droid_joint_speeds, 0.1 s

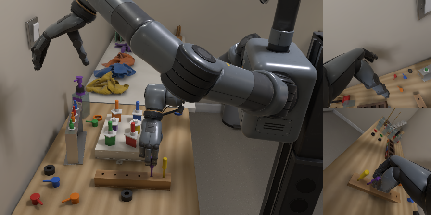R joints 41 28 -60 119 56 -69 -6, 392 116 110, 0 0 -100, 1 100 0, 7, tips 17 33 123, 24 56 125, 6 57 124, -13 40 65. L joints 100 67 -66 78 -104 90 -129, 639 200 462, 0 0 -100, -94 -34 0, 96, tips 17 13 122, 29 -106 123, 6 -107 125, -18 -107 121. Torso joints 653. Base. Camera 278 961 764, 10 -88 -47, -99 -14 6

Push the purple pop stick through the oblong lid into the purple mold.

[0.00, 0.00, 0.00, 0.00, 0.00, 0.00, 0.00, 1.00, 0.000, 0.000, 0.000, -0.010, -0.007, 0.005, 0.000, 0.000, 0.000, 0.000, 0.001, -0.017, 0.00, 0.00, 0.00, 0.00, 0.00, 0.00, 0.00, 0.00, 0.000, 0.000, 0.000, 0.000, 0.000, 0.000, 0.000, 0.000, 0.000, 0.000, 0.000, 0.000, 0.000, 0.000, 0.000, 0.00]
